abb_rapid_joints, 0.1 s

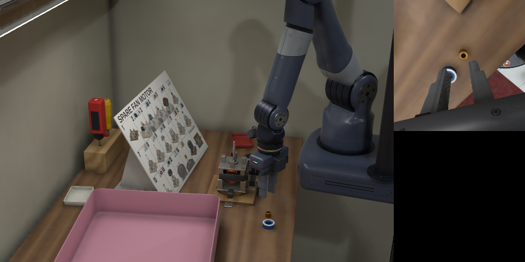R joints -52 37 123 0 19 77, 234 220 85, 0 0 -100, -42 -91 0, 27. Torso joints 572. Base. Camera -75 1651 912, 31 -86 -41, -94 -34 0
MoveAbsJ [-51.6,37.3,123.4,0.1,19.2,76.5], vmax, fine, tool0;
g_MoveTo 27.1;
Set_torso [572.2];
Set_base [0.0,0.0,0.0];

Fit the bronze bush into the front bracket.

MoveAbsJ [-51.8,41.4,123.8,0.0,14.9,68.4], vmax, fine, tool0;
